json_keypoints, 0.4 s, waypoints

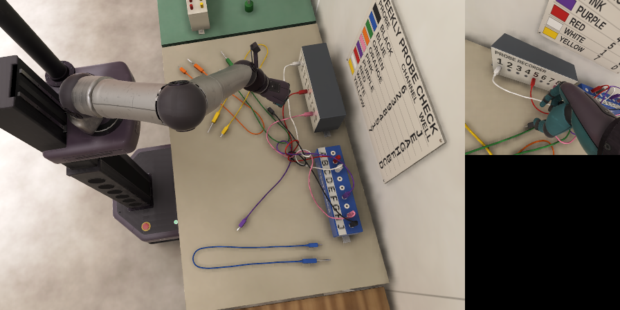R 595 74 102, -1 18 -98, 97 -23 -5, 15, tips 15 25 124, 15 68 126, 6 43 74, -10 40 66, -21 39 59. Base. Camera 422 -490 1168, 0 33 -94, 99 -14 -5
{"arm": {"points": [596.7, 52.6, 219.6, 578.3, 78.1, 102.5, 612.5, 69.9, 100.6], "thumb": [14.8, 25.3, 123.9], "index": [15.1, 67.9, 125.7], "middle": [6.0, 43.2, 74.4], "ring": [-9.7, 40.3, 65.6], "little": [-21.2, 39.1, 59.5]}, "base": [0.0, 0.0, 0.000]}

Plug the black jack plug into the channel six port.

{"arm": {"points": [593.1, 47.6, 210.3, 571.6, 53.7, 91.1, 604.4, 64.8, 90.8], "thumb": [14.8, 26.4, 123.9], "index": [14.8, 68.4, 125.6], "middle": [5.9, 43.2, 74.4], "ring": [-9.8, 40.3, 65.7], "little": [-20.9, 39.1, 59.6]}}
